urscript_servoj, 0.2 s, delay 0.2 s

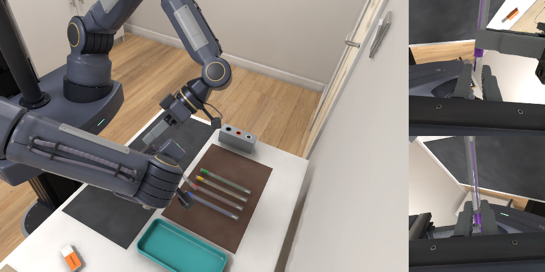R joints 8 54 20 74 12 79 22, 478 -33 138, -45 66 -60, -38 -75 -54, 11. L joints -14 47 -4 83 32 78 16, 441 -22 168, -45 -65 -61, 41 -76 51, 14. Torso joints 493. Camera 752 -396 651, -29 65 -70, 88 46 6
servoj([0.1414, 0.9360, 0.3570, 1.2996, 0.2062, 1.3820, 0.3754]) # right
rq_move(230) # right
servoj([-0.2374, 0.8142, -0.0633, 1.4447, 0.5584, 1.3538, 0.2852]) # left
rq_move(223) # left
set_torso([0.493])

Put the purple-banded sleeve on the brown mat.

servoj([0.1260, 0.9315, 0.3439, 1.2951, 0.1802, 1.3661, 0.3746]) # right
rq_move(255) # right
servoj([-0.2437, 0.7965, -0.0704, 1.4507, 0.5457, 1.3492, 0.2880]) # left
rq_move(218) # left
